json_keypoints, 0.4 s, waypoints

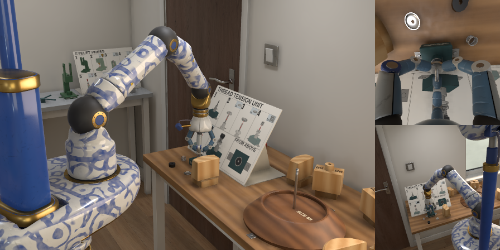R 601 0 61, 0 0 -100, 86 50 0, 22, tips 0 -21 132, 16 8 133, -17 9 133. Base. Camera -722 -927 719, 76 57 -32, 60 -80 0
{"arm": {"points": [600.6, -0.2, 181.0, 582.4, -10.3, 60.9, 618.8, 11.0, 61.1], "thumb": [0.0, -20.7, 132.3], "index": [15.8, 8.2, 133.2], "middle": [-16.5, 9.0, 132.7]}, "base": [0.0, 0.0, 0.000]}

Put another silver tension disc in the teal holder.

{"arm": {"points": [600.8, -0.1, 181.1, 581.9, -11.0, 61.0, 619.6, 11.8, 61.2], "thumb": [0.0, -22.2, 132.3], "index": [16.9, 8.7, 133.0], "middle": [-17.6, 9.5, 132.6]}}
